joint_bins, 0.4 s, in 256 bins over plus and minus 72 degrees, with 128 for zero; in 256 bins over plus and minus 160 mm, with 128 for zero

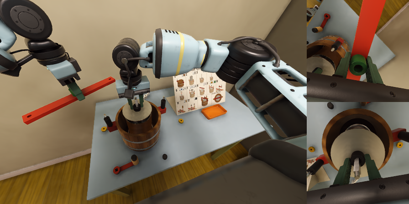R joints 129 19 -92 92 -80 91 -106, 506 -46 235, 0 0 -100, 1 100 0, 32. L joints 131 29 -84 87 101 -103 0, 543 147 314, 0 0 -100, 86 51 0, 32. Torso joints 386. Base. Head -18 45. Camera 200 -24 551, 67 -21 -71, -30 -95 0

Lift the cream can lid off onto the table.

140 126 132 121 139 136 125 2 129 128 128 128 128 127 128 1 125 128 128 128 128 128
